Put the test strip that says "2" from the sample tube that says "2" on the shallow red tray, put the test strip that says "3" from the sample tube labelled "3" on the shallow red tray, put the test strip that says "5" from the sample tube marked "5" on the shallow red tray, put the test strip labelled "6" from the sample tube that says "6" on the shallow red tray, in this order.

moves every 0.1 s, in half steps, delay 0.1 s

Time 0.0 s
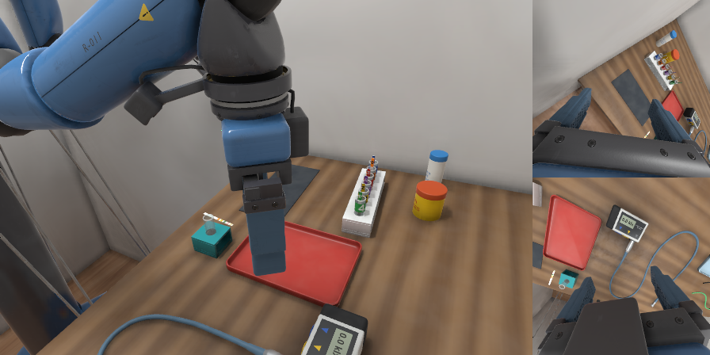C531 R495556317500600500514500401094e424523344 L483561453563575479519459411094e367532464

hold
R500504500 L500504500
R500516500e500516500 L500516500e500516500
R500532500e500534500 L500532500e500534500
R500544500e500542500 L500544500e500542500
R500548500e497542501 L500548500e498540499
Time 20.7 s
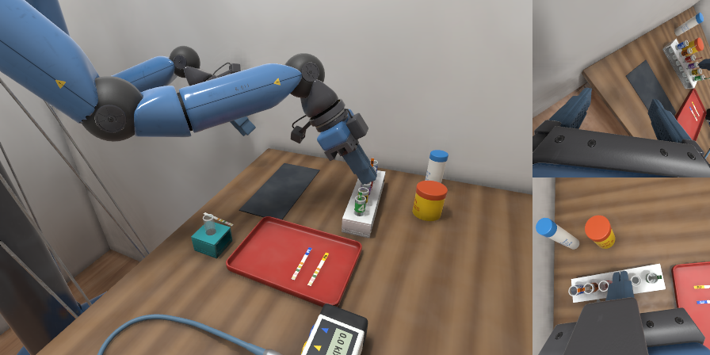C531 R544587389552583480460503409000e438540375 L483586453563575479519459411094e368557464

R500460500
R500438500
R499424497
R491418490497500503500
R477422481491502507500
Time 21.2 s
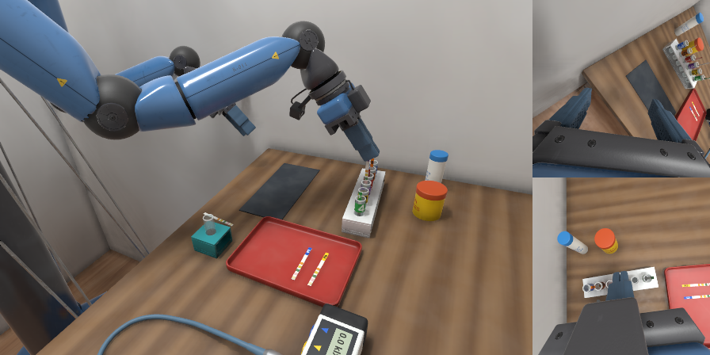C531 R544572388552583480460503409000e439539375 L483586453563575479519459411094e368557464

R453448459489504511500
R432476438489504511500
R422496428488504510500
R421502427488506510500
R420512429487506512500
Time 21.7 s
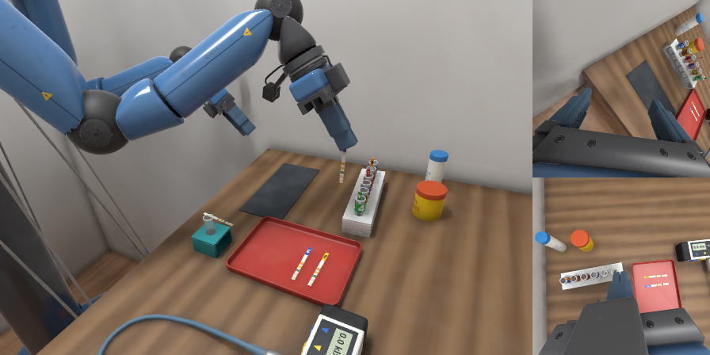C531 R528562374544585470457490410000e433543371 L483586453563575479519459411094e368557464

R423526432487504512500
R433550439487504512500
R443570448487506512500
R452576456488504510500
R460572464490504509500
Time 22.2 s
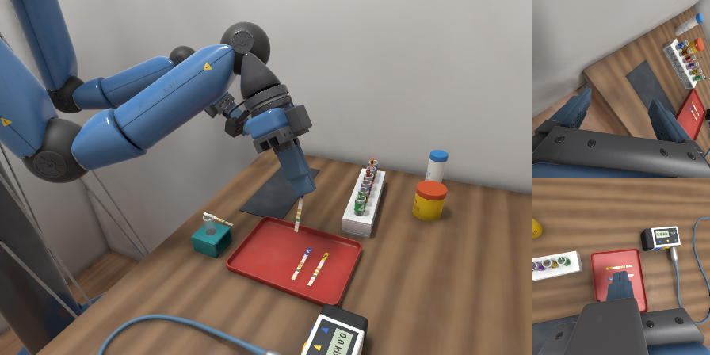C531 R510575357534584458456475414000e418551365 L483586453563575479519459411094e368557464

R471556474493504506500
R480536484496502505500
R490518492
R496506499
hold
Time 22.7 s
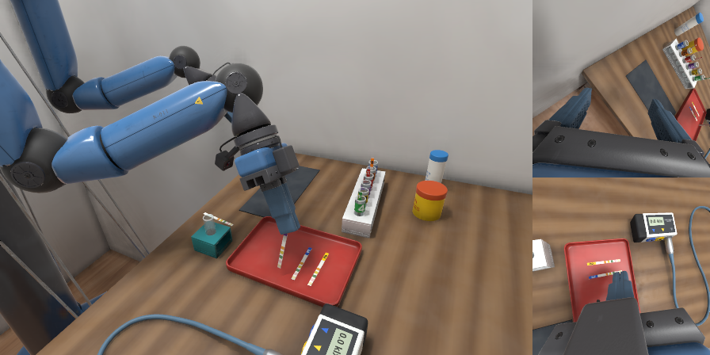C531 R504586352529584454455469416000e411554362 L483586453563575479519459411094e368557464

hold
R503508508
R507520515
R509530522
R510534530
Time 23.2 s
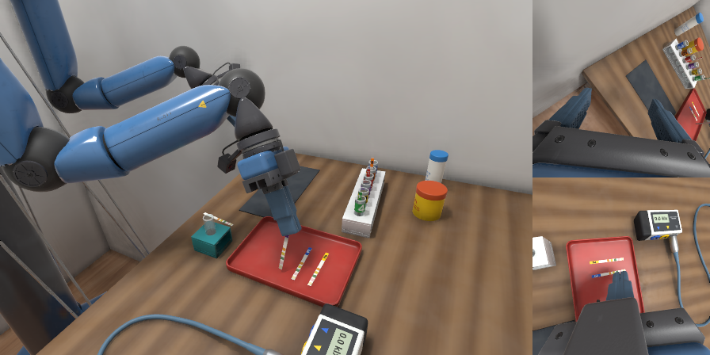C531 R505589354529584454455469416000e411554363 L483586453563575479519459411094e368557464

R512536530
R512536530
R510530525
R506522517500500500518
R507512511
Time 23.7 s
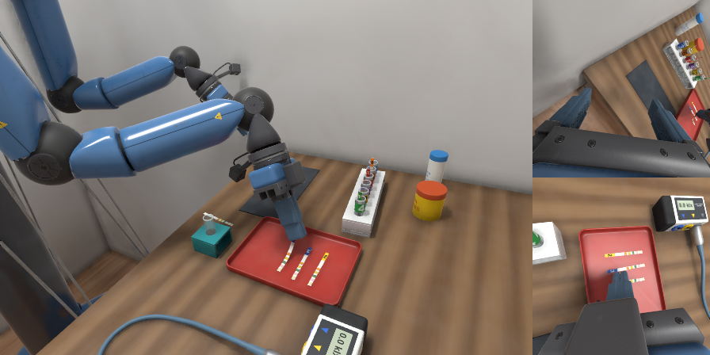C531 R508598362529584454455469416000e414553365 L483586453563575479519459411094e368557464

R504506506
R501502503
hold
hold
hold
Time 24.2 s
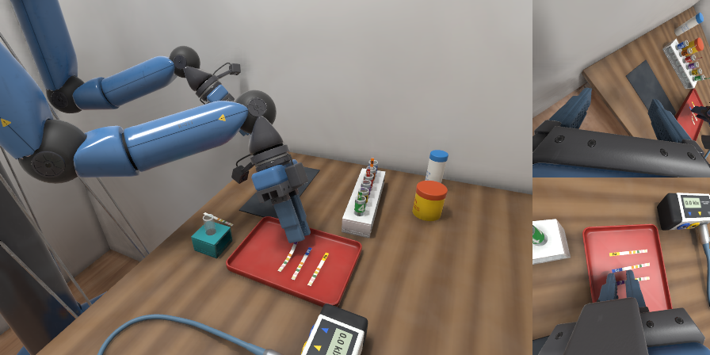C531 R508599363529584454455469416018e415552366 L483586453563575479519459411094e368557464

hold
R507488511501498498500
R511472521503498497500
R511444521504498495500
R514422520507498494500
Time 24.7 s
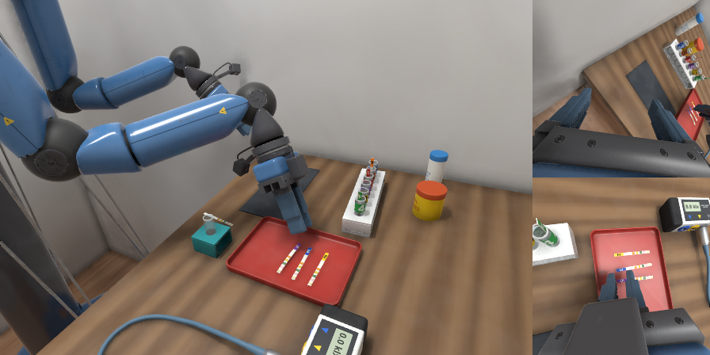C531 R510595366531584455456471415018e416552367 L483586453563575479519459411094e368557464

R525418529510496491500
R538428540508496490500
R556458555507496492500
R571486567507496492500
R575498573507496492500
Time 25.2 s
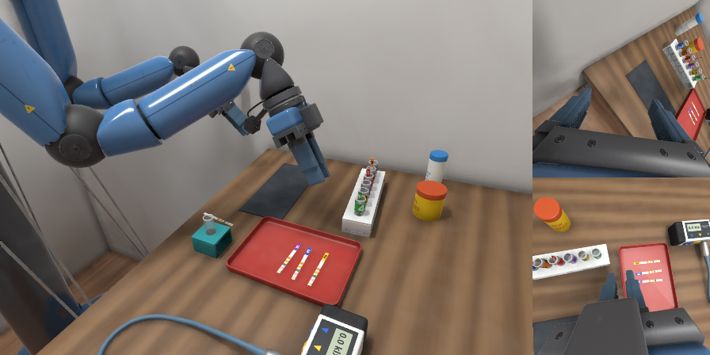C531 R521578378539584463457482412018e424548371 L483586453563575479519459411094e368557464

R575502573510496491500
R575502573510496491500
R572500570507496492500
R570500569507496492500
R563502564509496493500
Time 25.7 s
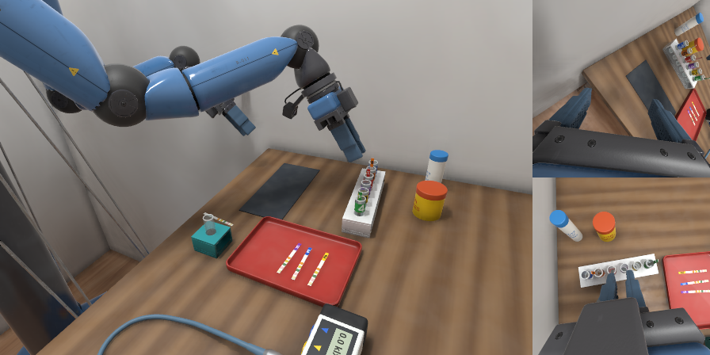C531 R541578398546584470458491409018e440537381 L483586453563575480519460411094e368557464

R548502548507498494500
R531502531504498495500
R516500515
hold
R500500500
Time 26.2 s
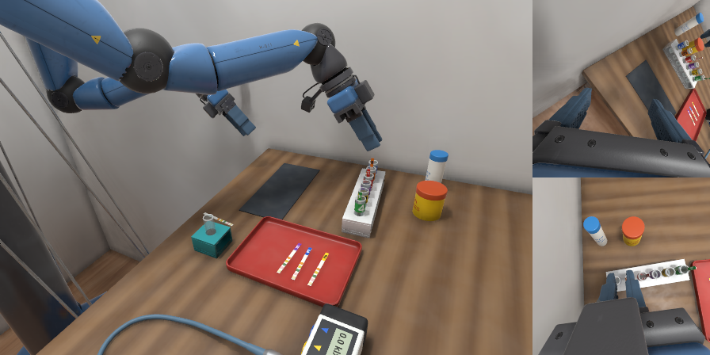C531 R551578408550583474460496409018e450525387 L483586453563575479519459411094e368557464

hold
R500502500
R498510495
R498520489
R500526487
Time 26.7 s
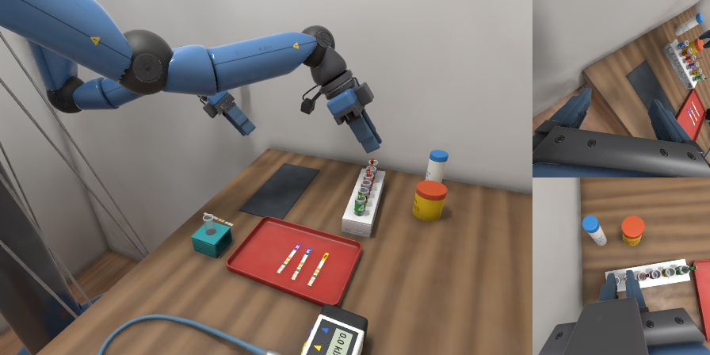C531 R551580407550583475460496408018e449526387 L483586453563575479519459411094e368557464

R503528493
R504526495
R503520497500500500482
R501514498
R500508500
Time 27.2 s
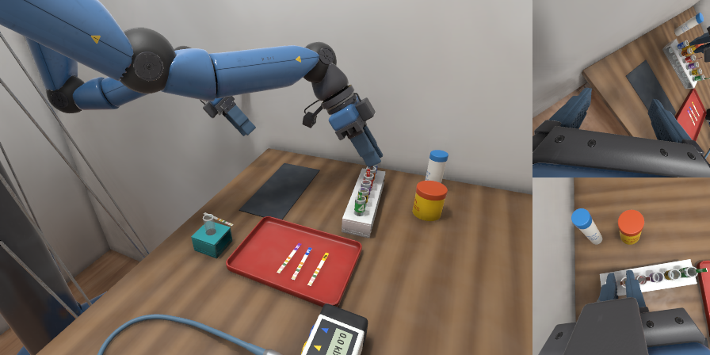C531 R551587405550583475460496408018e450525386 L483586453563575479519459411094e368557464

hold
hold
hold
hold
hold
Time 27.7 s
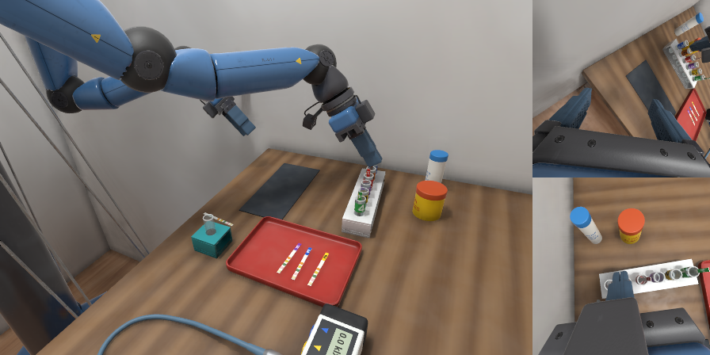C531 R551587405550583475460496408000e451525387 L483586453563575479519459411094e368557464

hold
R500482500
R500462500
R498444499
R499428497
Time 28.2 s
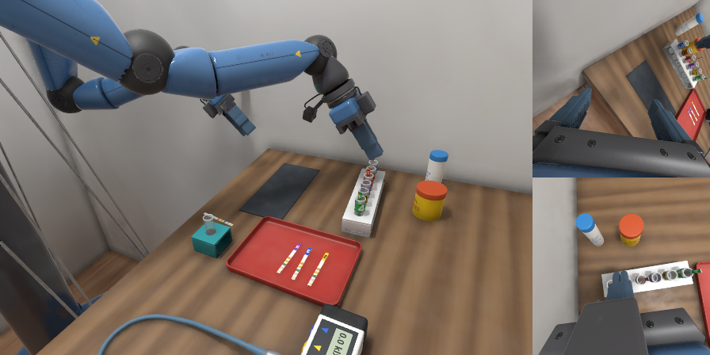C531 R551582405550583475460496408000e450526386 L483586453563575479519459411094e368557464

R494420493499502502500
R483422483496502505500
R461446462493502508500
R438472443493504508500
R427490432493504508500
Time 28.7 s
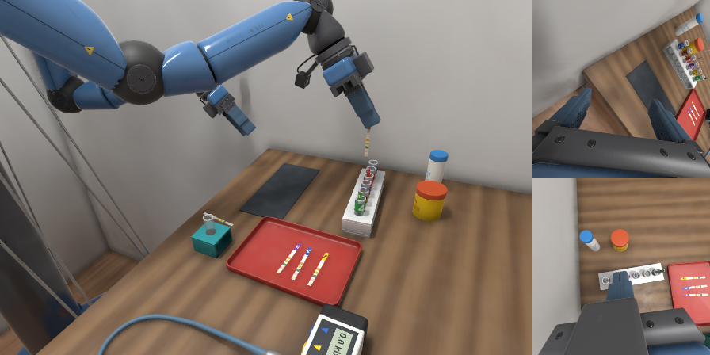C531 R545563399546584472459492409000e447529384 L483586453563575479519459411094e368557464

R424498431493504508500
R424504431493504508500
R426504429493504508500
R426502429493504508500
R424504431491504507500
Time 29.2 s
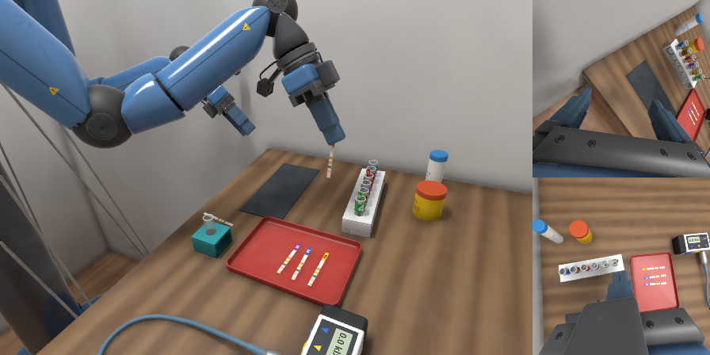C531 R524562380540585466457484411000e433543375 L483586453563575479519459411094e368557464

R425516431491504507500
R428530435492504510500
R438550443492506510500
R449568453493506508500
R457574460493504506500
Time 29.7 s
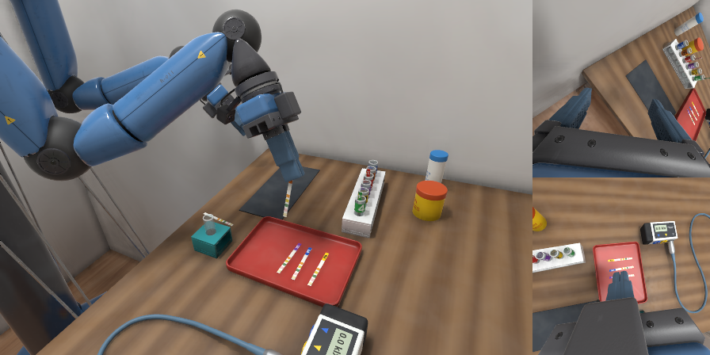C531 R506571362532585458455475414000e418551366 L483586453563575479519459411094e368557464

R463570467493502506500
R473554475496502505500
R482536485497502503500
R492516493
R496504499
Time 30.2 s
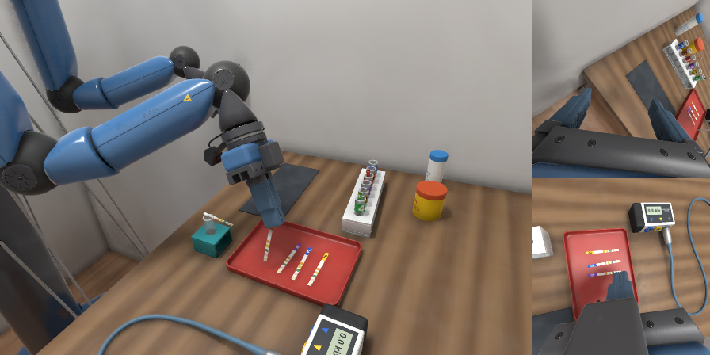C531 R498586355528584454455469416000e407555362 L483586453563575479519459411094e368557464

hold
hold
R503508508
R507520515
R510530523
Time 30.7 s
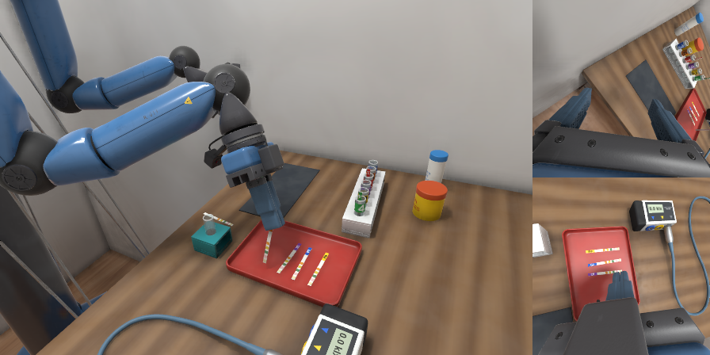C531 R498587356528584454455469416000e406555362 L483586453563575479519459411094e368557464

R512534530
R511538532
R510536530
R508528524
R506520517502498501517
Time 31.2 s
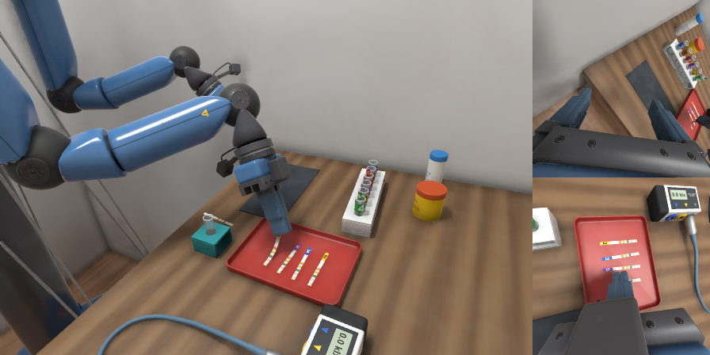C531 R501597364528584454455469416000e409554365 L483586453563575479519459411094e368557464

R505514510
R503506508500500500500
hold
R500500500
hold
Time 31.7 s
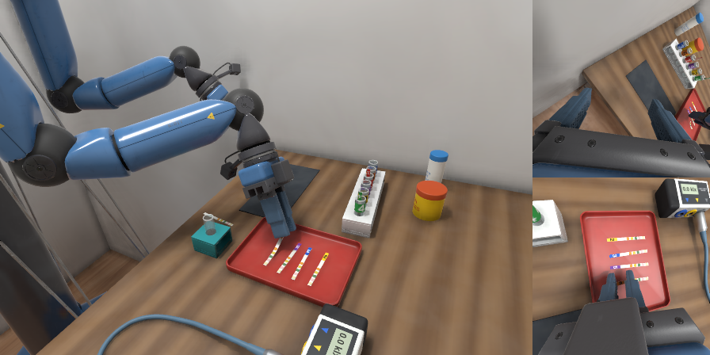C531 R502599367528584454455469416018e411553366 L483586453563575479519459411094e368557464

R500500500
hold
hold
hold
hold
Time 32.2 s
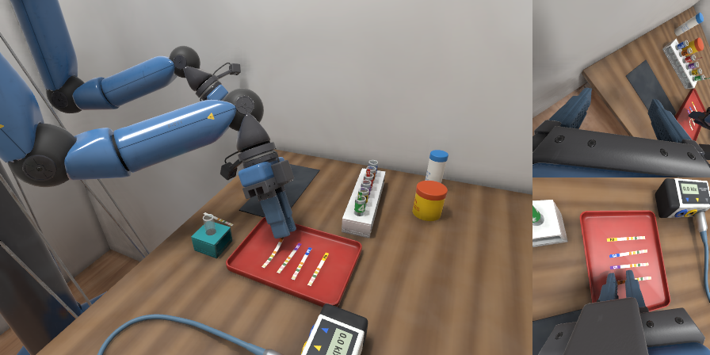C531 R502599367528584454455469416018e411553366 L483586453563575479519459411094e368557464

hold
hold
hold
hold
hold
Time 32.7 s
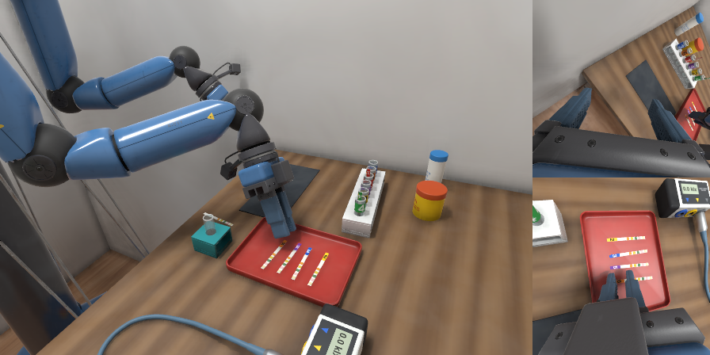C531 R502599367528584454455469416018e411553366 L483586453563575479519459411094e368557464

hold
R506488513504492500500
R510474523510484497540
R498456516512478496540
R483442506514472497540
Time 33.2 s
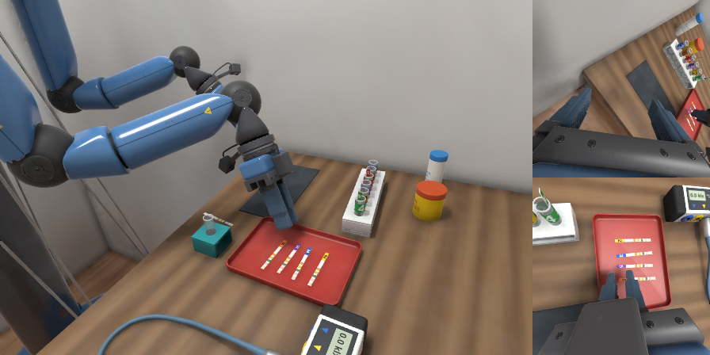C531 R503595370532586461462474411018e410554366 L483586453563575479519459411094e368557464

R473436498516470497540
R466436494516470497529
R462438494514468497500
R461440496514470497500
R461440496516470497500
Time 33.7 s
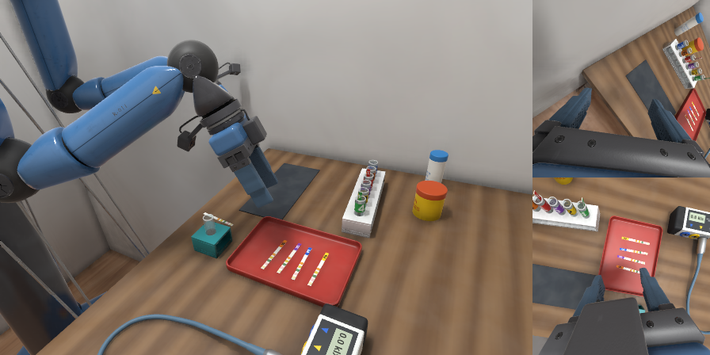C531 R495578369543589485490488401061e399556360 L483586453563575479519459411094e368557464

R463442497516470497500
R469454497512478496500
R477468498509484499500
R489482500
R500496500500498500500
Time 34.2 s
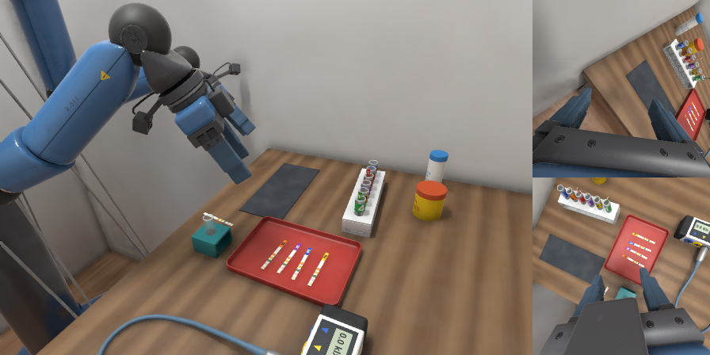C531 R486565368547588505511500401060e392557358 L483586453563575479519459411094e368557464

hold
R500500500
hold
hold
hold
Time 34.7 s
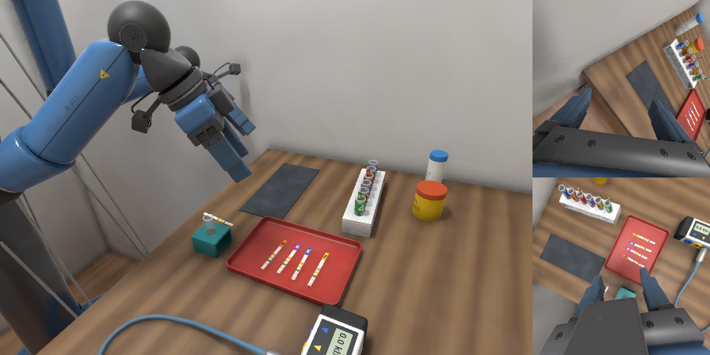C531 R486565368547588505512500401060e393557358 L483586453563575479519459411094e368557464

hold
hold
hold
hold
hold
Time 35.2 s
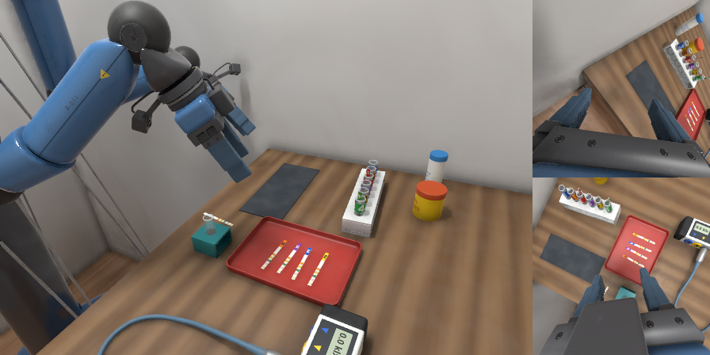C531 R486565368546588505512500401060e393557358 L483586453563575479519459411094e368557464

done
